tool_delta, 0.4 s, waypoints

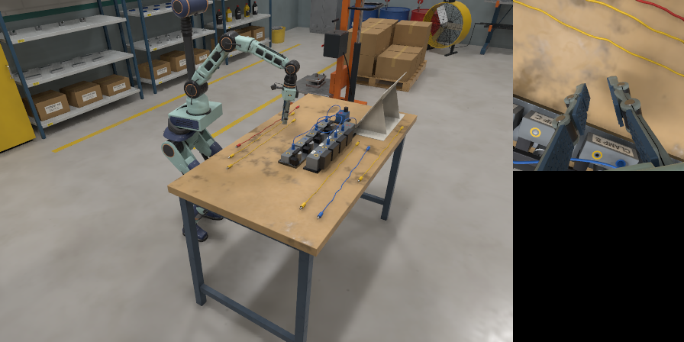R 134 823 1842, -12 99 0, -6 -1 100, 29. Base. Camera 944, -1 53 85, 100 2 0

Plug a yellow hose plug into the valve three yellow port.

R595422522510536465500
